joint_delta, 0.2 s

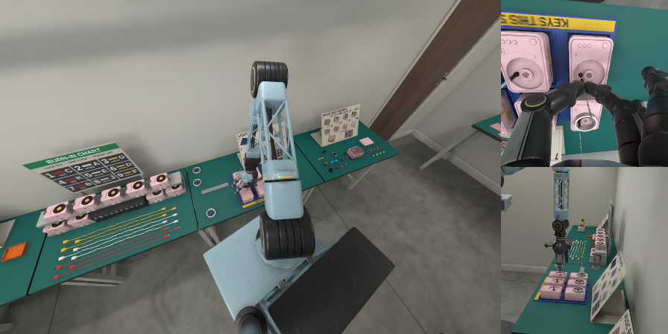R joints 30 59 7 123 6 0 -110, 510 -164 917, 3 11 -99, 22 97 11, 0, tips 0 -12 175, 30 94 177, 0 7 178, -30 95 176. Torso joints 792. Camera 1 161 1935, 49 -34 -80, -57 -82 0

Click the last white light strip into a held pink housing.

R499501500499500500501500t500508496i500500500m500485493r500500500
